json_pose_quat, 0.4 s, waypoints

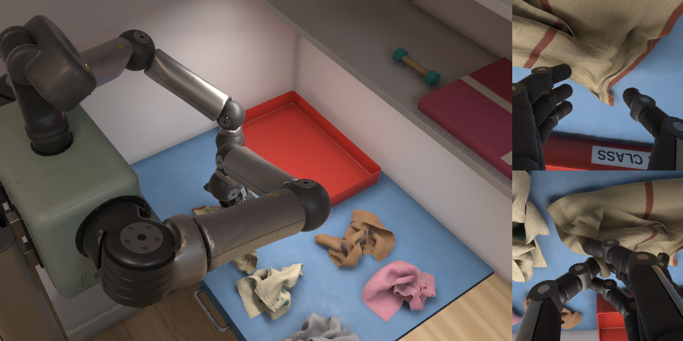R 457 25 93, 23 0 -97, 0 100 0, 0, tips 0 -5 143, 23 -5 143, 0 11 149, -23 -7 143. L 515 155 58, 1 -4 -100, -1 100 -4, 54, tips 0 37 145, 23 -36 147, 0 -35 147, -23 -36 147. Base. Camera -92 -763 1349, 41 55 -73, 81 -59 1
{"right": {"position": [0.457, 0.025, 0.093], "rotation": [0.118, 0.002, 0.993, 0.001], "gripper": 0.000, "thumb": [0.000, -0.005, 0.143], "index": [0.023, -0.005, 0.143], "middle": [0.000, 0.011, 0.149], "ring": [-0.023, -0.007, 0.143]}, "left": {"position": [0.515, 0.155, 0.058], "rotation": [0.003, -0.007, 1.000, -0.022], "gripper": 0.054, "thumb": [0.000, 0.037, 0.145], "index": [0.023, -0.036, 0.147], "middle": [0.000, -0.035, 0.147], "ring": [-0.023, -0.036, 0.147]}, "base": [0.000, 0.000, 0.000]}

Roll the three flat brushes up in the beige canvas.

{"right": {"position": [0.458, 0.025, 0.092], "rotation": [0.117, 0.001, 0.992, 0.043], "thumb": [0.000, 0.005, 0.138], "middle": [0.000, -0.004, 0.143], "ring": [-0.023, -0.008, 0.143]}, "left": {"position": [0.514, 0.154, 0.053], "rotation": [0.001, 0.006, 1.000, -0.018], "gripper": 0.042, "thumb": [0.000, 0.031, 0.145], "index": [0.023, -0.029, 0.147], "middle": [0.000, -0.027, 0.147], "ring": [-0.023, -0.029, 0.147]}}
